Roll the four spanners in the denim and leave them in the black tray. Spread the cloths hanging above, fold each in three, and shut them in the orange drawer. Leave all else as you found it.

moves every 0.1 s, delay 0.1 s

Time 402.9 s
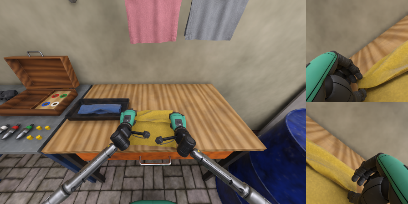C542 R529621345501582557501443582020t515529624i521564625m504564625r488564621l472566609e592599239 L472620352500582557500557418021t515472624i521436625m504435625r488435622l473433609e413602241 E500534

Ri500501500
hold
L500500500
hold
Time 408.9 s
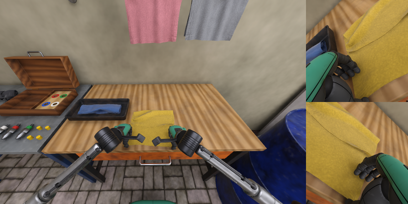C542 R525625315500600501501499600051t515514624i521580625m504580625r488581622l473583609e593597243 L468624320500600502499502400052t515487624i521420625m504420625r487420622l473418609e405598239 E500534

hold
Rt500499500
Lt501500501
Rt500498501m501501501 Lm500500501
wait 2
L500504499499500500500
L500503500
R499502500t500497500 L500503500498500500500
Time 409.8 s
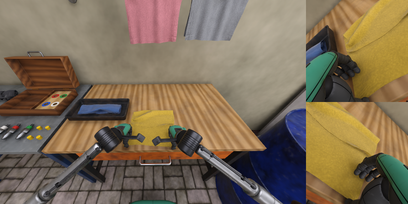C541 R525625315500600501501499600051t515514625i521580625m505580625r488581622l473583609e593597243 L468624320500600502499502400052t515486625i521420625m504420625r487420622l473418609e405598240 E500534

Rm500500501
Rt500502499i500499500m500499500r500496500l500496500 L500502500t501497499i500501500m500501500r500504500l500504500
R500503501t501510499i500495500m500498500r500494500l500494500 L500502501t500490499i500505500m500503500r500506500l500506500
R500503502t501520497i500490499m500495499 L500503502t501480496i500511499m500506499
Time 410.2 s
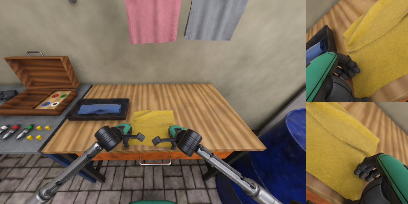C542 R525625315500600501501499600052t515513625i521580625m504580625r488580622l473581609e593597243 L468624320500600501499501400051t515486625i521420625m504420625r487420622l473419609e405598240 E500534

R500502503t502530493i500485498m500491499r500497500l500497500 L500503503t502471492i499517497m500510498r500504500l500504500
R500502503t502529491i500484497m500489498r500496500l500496500 L500502503t502474492i499516497m500511498r500505500l500505500
R500502503t501515495m500491499r500493500l500494500 L500502503t501488497r500507500l500507500
R500502503t500502501i500495500m500493500r500492500l500492500 L500501502t500499502i500505500m500505501r500508500l500508500
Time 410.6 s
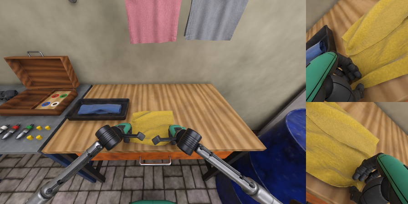C542 R525625316500600501501499600010t517543618i521564623m504571624r488574622l473575609e593597243 L468625321500600500499500400009t517457618i520437623m504430623r487427622l473426609e406598241 E500534

R500501503t499494504i500499501m500497501r500493500l500493500 L500501502t499506504i500501501r500507500l500507500
R500502502t499492504i500501501m500498501r500494500l500494500 L500502503t499507503i501500501r500506499l500505500
R500503503499500500500t499493503i500501501m500499501r500495500l500495500 L500503503500500500500t499507502m500502501r500505499l500505500
R500503503t499494502r500497500l500497500 L500503503t499505502i500498501r500503500l500503500
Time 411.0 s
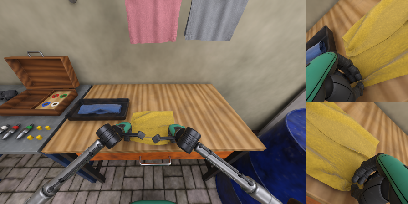C541 R525625318500600501501499600006t516542620i521561624m504565624r488564622l472566609e592597244 L468625322500600500499500400006t516459621i520441623m504436623r487437622l473435609e406598242 E500534

R500503503t499492503i500503501r500501500l500501500 L500502503t499506502i500496502m500498502r500499500l500499500
R501503503t499490503i500505501m500503501r500501500l500501500 L500503503t499506502i500494502m500496502r500499500l500499500
R501503503t500496502i500501501m500501501r500499500l500498500 L500503504t500499500i500497501m500498501r500501500l500501500
R501503503t500506499i500495499m500498500 L500503504t501489497i500502499m500501500
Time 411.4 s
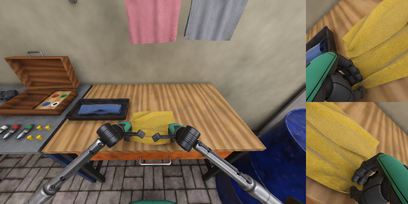C541 R525625319500600500501500600010t516538622i521563624m504564624r488563622l472565609e592597245 L468625324500600501499501400012t515466623i521440624m504438624r487438621l473436609e407598242 E500534

R500503503t501517494i500489497m500495499r500498500 L500503504t502479493i500508498m500504499
R500503504t502521491i500487496m500494498r500498500l500499500 Lt502480492i500509498m500504499r500501500l500501500
Rt501513495i500492498m500495499r500497500l500498500 L500502501t502486494r500502500l500502500
Rt501506498i499495499 Lt501488495i500506498m500502500
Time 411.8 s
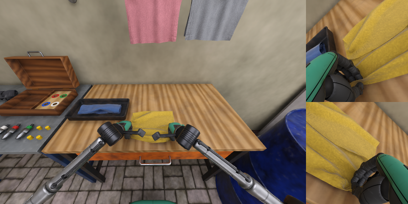C542 R525625320500600500501500600000t516548619i521556623m504560623r488560622l472562609e591597245 L468625325500600501499501400001t516457621i521443623m504441623r487440622l473438609e407598243 E500534

Rt501502500i499496499m500500501r500497500l500497500 Lt501491497i500505499r500502500l500502500
Rt501499501i500498500r500497500l500497500 Lt500494498i500503499r500502500
Rt500497502i500499500 Lt500496499i499502500m500500501l500502500
Rt500496502i500500501m500501501 Lt500499500i500501500
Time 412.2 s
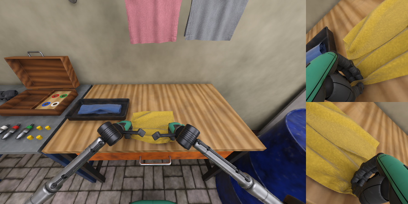C541 R525625320500600500501500600000t516546621i521556624m504558623r488556622l472558609e591597246 L468625325500600501499501400001t516457621i521442624m504441623r487443622l473440609e407598243 E500534

Rt500495502i500501501r500499500l500499500 Lt500501501i500500501m500499501
Rt500495502 Lt500502501i500499501r500501500
Rt500495502i500502501r500499500l500499500 Lt499503501
Rt501500500i500499499m500499500 Lt500496499i500501500m500501500r500501500l500501500
Rt502511495i500493497m500497499r500499500 L500502500t502485494i500507498m500503499
R500502500t503521490i499487495m500494498 Lt503474488i499513495m500506498
Rt503522488i499486494m500494497 Lt503474487i499514495m500507498r500501500
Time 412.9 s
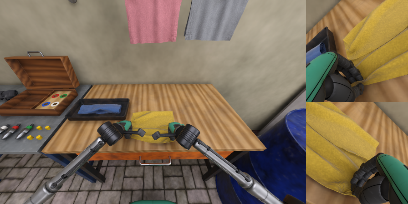C542 R525625320500600500501500600000t516545621i521555624m504557624r488554622l472556609e591597246 L468625325500600501499501400001t516458622i521443624m504442624r487444622l473442609e407598243 E500534

R500501499m500495498l501499500 Ll500501500
Rt504519490r500499500 Lt504474486i499515494m500507497r500502500l500502500
Ri499485494 L499502500t504473486m501508497
Rl500499500 Li500516494
Rt504519490m500495498r500499500 Lr500501500
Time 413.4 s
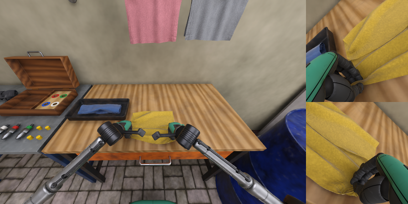C542 R525625320500600500501500600000t514550620i521555624m504554623r488553622l473556609e591597246 L468625325500600501499501400000t515458622i520443624m504443624r487446622l473444609e407598243 E500534

R500502500l500499500 Ll500501500
Ri498484493r500499500l500499500 Lr500501500
Rm501494498 Lt503472485
R500501499t505519489r500499500l500499500 L500501499
R501498496 L501498498
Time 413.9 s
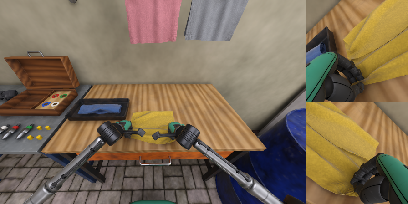C542 R525625320500600500501500600000t514550620i520555625m504554623r488552622l473554609e591597246 L468625325500600501499501400000t516458623i523444625m505444624r487447622l473445609e407598243 E500534

R501495494t505520489i500483493 L501494496i497516493
R501491492 L501489495
R500487492 L500487495m500508497
R500486494t500489505i498501501m500502502r500499500l500499500 L500486497499500500500i500517493
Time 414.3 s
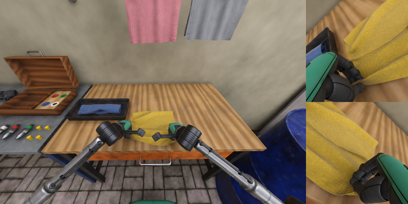C542 R526623318500600500501500600000t515551620i523554625m504554624r488551622l472553609e592597245 L468622323500600500499500400000t515458623i520443625m505444624r487447622l473445609e407598243 E500534

R500490498499500500500t500493505i498497501m500498502r500496500l500495500 L500490499
Rm500497501r500496500 L500495500r500501500l500501500
Rt501501501i499494499m500498500r500501500l500499500 Lm500508496
Rt502511496i499492497m500496498l500503500
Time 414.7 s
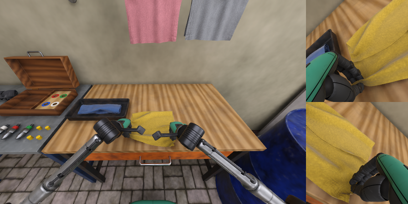C542 R526619316500600499501501600000t514544625i522554626m504553626r487548622l472550610e592597245 L468618322500600499499499400000t516458623i521443625m505444625r487448622l473446609e407598244 E500534

Rt501504498i499495498m500498499
Rt501501499i499496499
Rt501502499
hold
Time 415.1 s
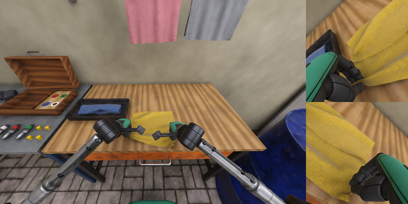C542 R526619316500600499501501600000t514544624i521553626m504552626r487551622l472552610e592597245 L468618322500600499499499400000t516458623i522443625m504444625r487448622l473446609e407598244 E500534

hold
Rt501502499i500499499m500500499r500501500l500501500
Rt501493501i501507501m500507501r499509501l499507501
Rt501479501i501518501m500521502r499521501l499521501
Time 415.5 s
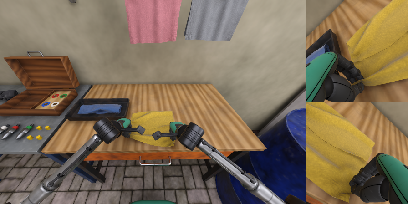C542 R526619316500600499501501600000t514543624i521552626m504553625r487552622l472553610e592597245 L468618322500600499499499400000t516458623i522443625m504444625r487448622l473446609e407598244 E500534

Rt501472500i501529501m500521500r500523500l501525500
Ri499520499r501520499l501520499
Ri499512498m500511499r501510499l501511498
Rr500505499
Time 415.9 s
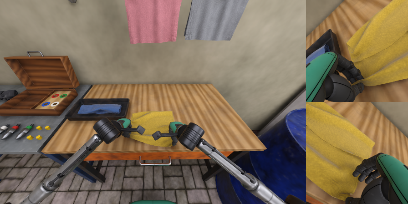C542 R526619316500600499501501600045t514516625i521577627m504574626r487578622l472580610e592597245 L468618322500600499499499400000t516458623i522443625m504444625r487448622l473446609e407598244 E500534

hold
Rr500501500
hold
Rt501500500
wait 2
R500501500
R499502499501500500500
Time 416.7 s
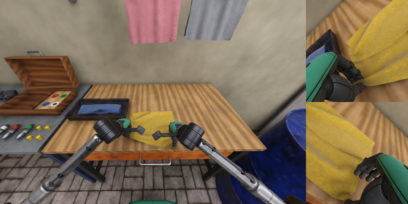C542 R526619316500600499501501600052t515513624i521580626m504581626r487581622l472583609e592597245 L468618322500600499499499400000t516458623i522443625m504444625r487448622l473446609e407598244 E500534

R498505498
R498506498501500500500
R498507499501500500500
R498507499501500500500
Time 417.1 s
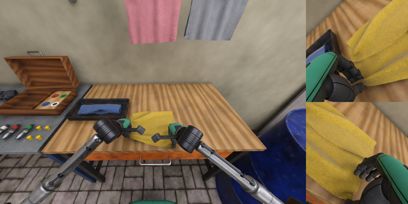C542 R525621316500600500501500600052t515513624i521580626m504581626r487581622l472583609e592597244 L468618322500600499499499400000t516458623i522443625m504444625r487448622l473446609e407598244 E500534

R498506499501500500500
R498504499501500500500
hold
hold
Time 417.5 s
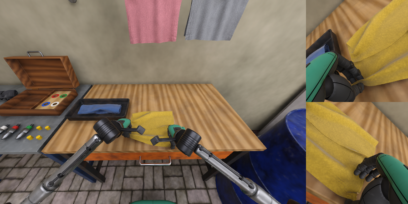C542 R524624316500600502501498600052t515513624i521580626m504581626r487581622l472583609e592598243 L468618322500600499499499400000t516458623i522443625m504444625r487448622l473446609e407598244 E500534

hold
R500500500
R500501500
R500503500
R500503500
R500503500
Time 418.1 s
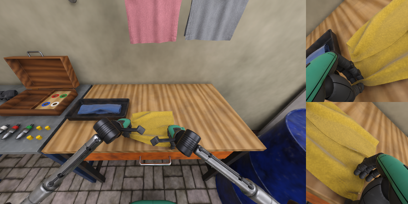C542 R524624316500600502501498600052t515513624i521580626m504581626r487581622l472583609e592598243 L468618322500600499499499400000t516458623i522443625m504444625r487448622l473446609e407598244 E500534

R500503500
hold
hold
Rt500503500i500498500m500499500r500495500l500495500
R500503501t500509499i500495499m500497499r500494500l500494500
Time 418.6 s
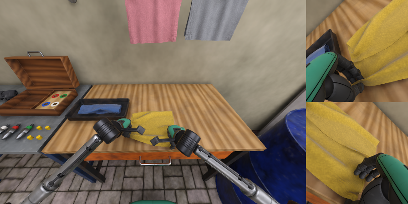C542 R524625316500600502501498600052t515513624i521580626m504581626r487581622l472582609e592598243 L468618322500600499499499400000t516458623i522443625m504444625r487448622l473446609e407598244 E500534

R500503502t501519498i500490499m500494499r500495500
R500502504501500500500t502531493i500485497m500491498r500497500l500497500
R501502504t503532491i500484497m500490498r500496500l500496500
R500501503t502518494i500489498m500491499r500493500l500493500
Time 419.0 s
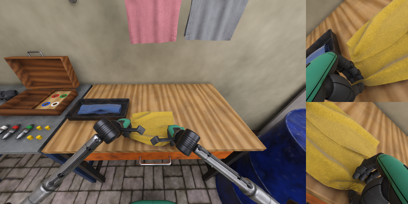C542 R524625317500600502501498600018t516537620i521566623m504573624r487574622l472576609e592598243 L468618322500600499499499400000t516458623i522443625m504444625r487448622l473446609e407598244 E500534

R500501502t500504500m500493500r500491500l501492500
R500501503t499495504i500498501m500496501r500492500l501493500
R500502503t499492504i500500501r500494500l500494500
R500502503t499493503m500499501r500495500l500495500
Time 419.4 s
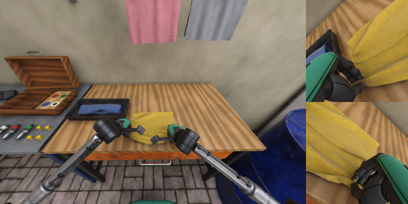C542 R524625318500600503501497600004t517543620i521559623m504564623r487564622l473567609e591598244 L468618322500600500499500400000t516458623i522443625m504444625r487448622l473446609e407598244 E500534

R500503503500500500500t499494502i500502501r500497500
R500503503t499492502i500504501m500501501r500501500l500501500
R501503502t499491503i500505502m500503502r500501500l500501500
R501503503t500497502i500502501m500501501r500499500l500499500
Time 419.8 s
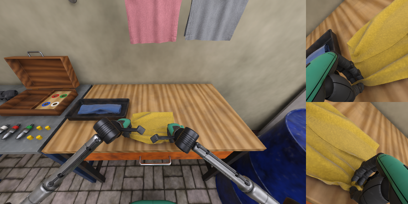C541 R524625319500600503501497600010t516538621i521561624m504563624r487562622l472564609e591598244 L468618323500600500499500400000t516458623i522443625m504444625r487448622l473446609e407598245 E500534

R501503503t500507499i500496499m500499500
R501503503t502518493i500490496m500495498r500498500l500498500
Rt502520492i500489496m500494498r500498500l500498500
Rt501512495i500493498
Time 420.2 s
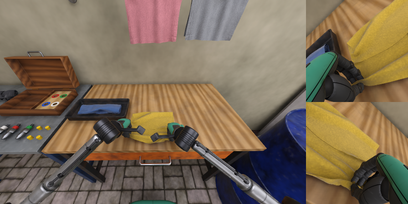C542 R524625320500600503501497600000t516545620i521558623m504561623r487560622l472562609e591598245 L468618322500600499499499400000t516458623i522443625m504444625r487448622l473446609e407598244 E500534

Rt501508497i499494499
Rt501506498r500499500l500498500
Rt501504499i500495499m500498500r500498500
Rt502512495i500491497m500496499l500498500
R501502500500500500500t503519490i499487495m500494498r500498500
Rt503520490i499486495m500493498l500499500
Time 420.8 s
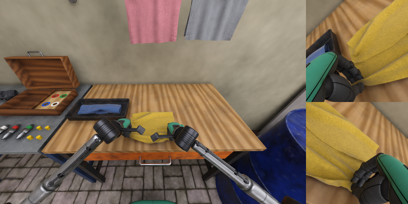C542 R524625321500600503501497600000t516545620i521557624m504559624r487557622l472559609e591598245 L468618322500600499499499400000t516458623i522443625m504444625r487448622l473446609e407598244 E500534

Rl500499500
Ri500486495r500499500l500498500
Rt503516492m501493497r500498500l500498500
Ri499486494m501492497r500498500l500498500
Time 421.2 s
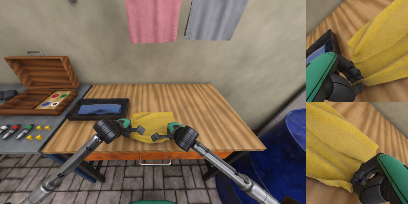C542 R524625321500600503501497600000t515551619i521555624m504558624r487556622l472557609e591598245 L468618322500600499499499400000t516458623i522443625m504444625r487448622l473446609e407598244 E500534

Rt503517491r500498500
hold
R500501499i498485494l500499500
R500498497
R500493497498500500500m500492497 L500499501
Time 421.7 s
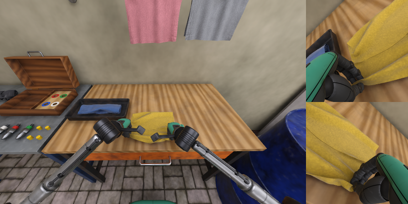C542 R524625320500600503501497600000t515551619i520556625m504558624r487553622l472555609e591598245 L468618322500600499499499400000t516458623i522443625m504444625r487448622l473446609e407598244 E500534

R501489497i500484493m500492497r500499500 L500497502
R501486498497501500500 L500496503
R501485500497501499500t505517491l501499500 L500496504
R500485503497500500500m501492497r500499500 L500495506499500500500
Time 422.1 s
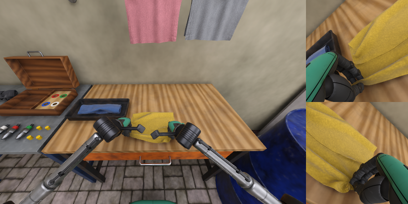C542 R524620319500600500502500600000t514552618i522555625m504556624r487553622l472555609e590598246 L468617323500600499499499400000t516458623i522443625m504444625r487448622l473446609e408598245 E500534

R501485508497500500500i498484493 L501492509498500500500
R502486512497500500500l500499500 L501490512497500500500
R502487515497500500500t504517491r500499500 L501489513497500500500
R501488516497500500500m500494497 L501489513497500500500
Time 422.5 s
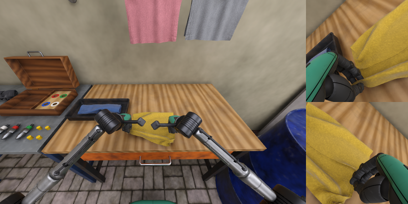C542 R525614322500600496501504600000t515553619i522555625m504554624r487552622l473554609e588597251 L469614327500600496499496400000t516458623i522443625m504444625r487448622l473446609e410598250 E500534

R501488516497500500500t500488506i499500501m500500501r500498500l500499500 L501489512497500500500
R501492510t500490505i498496500m500497501r500499500l500498500 L501493508
Ri499494500m500496501l500500501
Rt501503499i499492497m500497499r500501500l500501500
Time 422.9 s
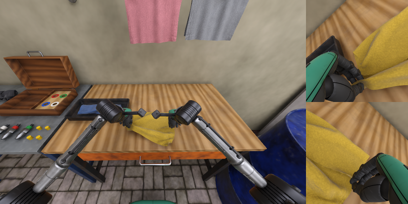C542 R525611327500600492501508600000t514548622i521556626m504553626r487550622l472552609e585596257 L469611331500600493499493400000t516458623i522444625m504444625r487448622l473446609e413597256 E500534

Rt503516494i499487495m501495497
Rt502508498i499492497m501498498
Rt501498501i499496499m500499500
Rt500493501i500500499m500503500r500504501l499503501
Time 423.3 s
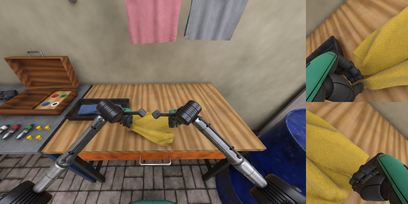C542 R525611327500600493501507600000t514549622i522555626m504552625r487551622l472553609e585596257 L469610331500600493499493400000t516458623i522444625m504444625r487448622l473446609e413597256 E500534

R500501498t500477503i500515502m499515502r499517502l497517503 L500500499
R499502496501500500500t500463503i502532501m499532501r500534501l498530501 L500501498501500500500
R499503495t500461500i499529499m500533499r500534499l501527499 L500502497
R499503495502500500500i499517498l502517498 L500503496501500500500
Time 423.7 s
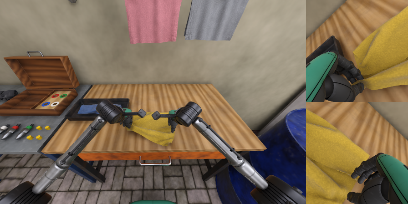C542 R525611327500600493501507600042t514520626i523578628m503576627r487577624l470577612e585596257 L469611331500600494499494400000t516458623i522444625m504444625r487448622l473446609e413597256 E500534

R499504495i499510498m501510498l502512497 L500503496501500500500
R498504494502500500500t500496500i499505499 L500503496502500500500
R498505493502500500500 L500503495
R499505493502500500500 L499503495501500500500
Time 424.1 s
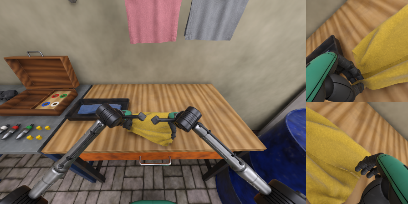C542 R525613324500600496501504600074t514502624i521591626m504591625r487591622l472592608e586597254 L469612329500600496499496400000t516458623i522443625m504444625r487448622l473446609e412597253 E500534

R499504494502500500500 L499503496501500500500
R499504494502500500500 L500503496502500500500
R499504494502500500500 L500503495
R499504494 L500503495501500500500
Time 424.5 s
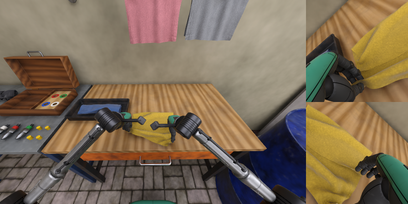C542 R524615322500600499501501600074t514502625i521591625m504591625r487591622l472593608e588597251 L469614327500600498499498400000t516458623i522443625m504444625r487448622l473446609e411598251 E500534

R499504495502500500500 L500503497501500500500
R499504496 L500503497501500500500
R499503496 L500502497501500500500
R499501497501500500500
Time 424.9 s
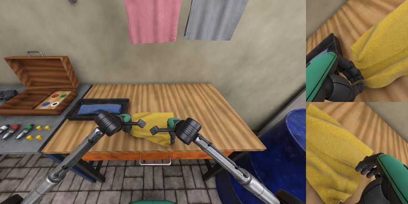C542 R524617320500600501501499600074t514502625i521591625m504591625r487591622l472593608e589598248 L469615326500600499499499400000t516458623i522443625m504444625r487448622l473446609e410598248 E500534

hold
R500500500
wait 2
R499501499t501504500i500495500m500495501r500496499l500496501
R498503498
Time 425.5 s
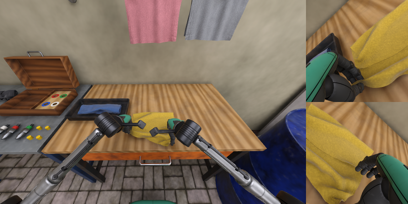C542 R524617320500600502501498600074t514502625i521591625m504591625r487591622l472593608e589598248 L469615326500600500499500400000t516458623i522443625m504444625r487448622l473446609e409598248 E500534

R496505498m500496500r500497500
R495506498m500499500
R495507497t500508500i500496500m500498499
R495508497t499500500i500499500m500499500
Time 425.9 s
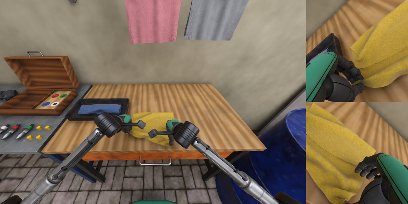C542 R522619319500600502501498600066t515506625i521586625m504586625r487587622l472589609e588599247 L469615326500600500499500400000t516458623i522443625m504444625r487448622l473446609e409598248 E500534

R495508497499499500500t500505500i500497500m500498500
R495507497t500498500i500502500m500501500
R496506497
R497504498
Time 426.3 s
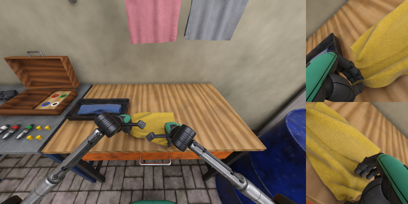C542 R520622318500600501501499600060t515510625i521584625m504585625r487587622l472589609e587599246 L469615326500600500499500400000t516458623i522443625m504444625r487448622l473446609e409598248 E500534

hold
hold
R500500500
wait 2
R500501500
R500503500
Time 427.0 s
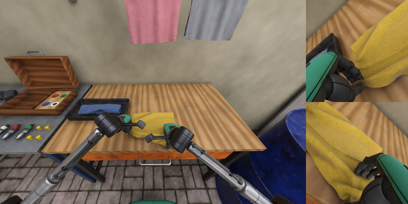C542 R519623317500600501501499600063t515508625i521586625m504586625r487587622l472589609e587600246 L469615326500600500499500400000t516458623i522443625m504444625r487448622l473446609e409598248 E500534

R500504500
R500503500
R500503500
R500503500
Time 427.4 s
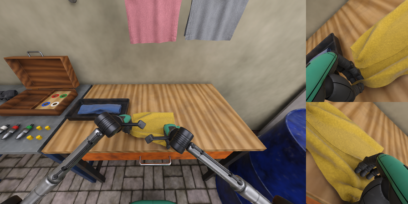C542 R519625317500600501501499600063t515508625i521586625m504586625r487587622l472589609e587600245 L469615326500600500499500400000t516458623i522443625m504444625r487448622l473446609e409598248 E500534

R500504499
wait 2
R501503500t500502500i500498500m500497500r500497500l500497500
R501503501501500499500t501504500m500499500r500494500l500494500
R500502502t501514499i500493500m500496500
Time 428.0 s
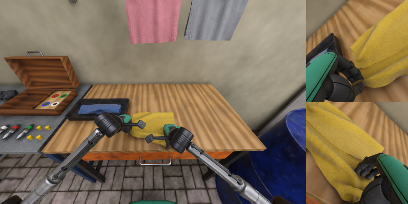C542 R519625318500600501501499600063t515508625i521585625m504585625r487586622l472587609e587600246 L469615326500600500499500400000t516458623i522443625m504444625r487448622l473446609e409598248 E500534

R500503503t501527496i500487499m500494499r500496500
R500503504t502536493i500482498m500490499r500497500l500498500
R501502504t502529492i500484497m500488498r500493500l500493500
R500502503t501511497i500489498m500490499r500489500l500489500
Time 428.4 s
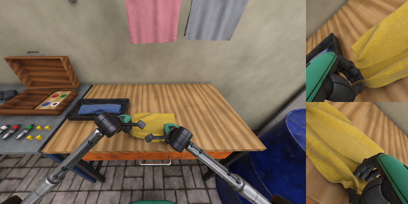C542 R519625319500600501501499600021t516537620i521570624m504577624r487580622l472582609e586600246 L469615326500600500499500400000t516458623i522443625m504444625r487448622l473446609e409598248 E500534

R500502502t499496502i500496500m500493500r500488500l500489500
R500502502t499492504i500499501m500497501l501492500
R500502502t499490504i500503501m500500501r500498500l501498500
R500502503500500500500t499488504i500506502m500502502r500502500l500502500
